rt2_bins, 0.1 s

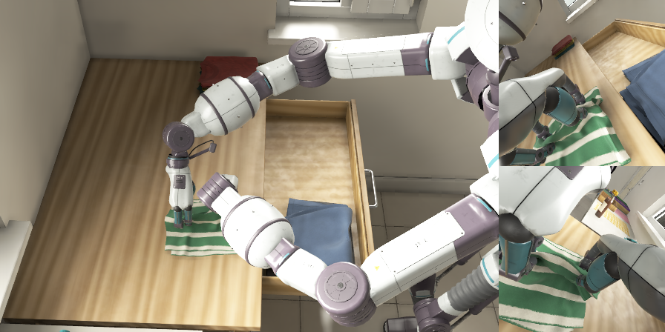R 850 -53 172, 0 1 -100, 4 100 1, 2, tips 22 49 152, 30 71 154, 6 72 154. L 723 -73 189, 0 -3 -100, 3 100 -3, 0, tips 22 -51 152, 30 -71 154, 6 -68 153. Base. Camera 682 1061 1618, -1 -67 -74, -100 1 1

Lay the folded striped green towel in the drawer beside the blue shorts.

0 128 127 128 128 128 128 222 128 128 128 128 127 128 128 127 128 128 128 128 128 128 128 255 128 128 128 128 128 128 128 128 128 128 128 128
